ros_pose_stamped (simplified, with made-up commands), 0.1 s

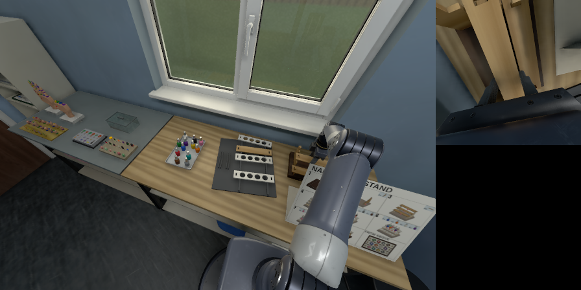R 676 -146 98, 0 0 -100, -100 3 0, 47. Base. Camera 16 178 810, 63 22 -75, 32 -95 0
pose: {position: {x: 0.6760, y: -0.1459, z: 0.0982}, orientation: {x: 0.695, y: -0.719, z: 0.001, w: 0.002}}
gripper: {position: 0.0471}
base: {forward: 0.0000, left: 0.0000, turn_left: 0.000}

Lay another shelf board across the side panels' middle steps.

pose: {position: {x: 0.6756, y: -0.1452, z: 0.0874}, orientation: {x: 0.695, y: -0.719, z: 0.001, w: 0.002}}
gripper: {position: 0.0421}
base: {forward: -0.0001, left: 0.0000, turn_left: 0.000}
